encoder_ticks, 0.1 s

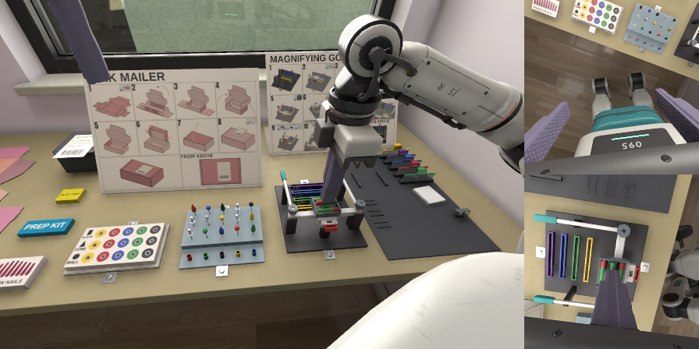R joints 71 74 -48 126 -81 112 -10, 335 -328 96, 0 0 -100, -88 47 0, 0. L joints 156 11 -104 75 -27 107 -114, 304 27 386, 0 0 -100, 0 -100 0, 128. Torso joints 221. Base. Head -33 40. Camera 141 -47 415, 64 -42 -64, -55 -84 0
2851,2889,1500,3485,1131,3318,1939,0,3822,2173,863,2907,1737,3263,750,128,221,0,0,2048,1670,2504

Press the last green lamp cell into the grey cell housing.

2846,2891,1498,3486,1128,3313,1937,0,3821,2173,863,2907,1737,3263,750,128,221,0,0,2048,1671,2503
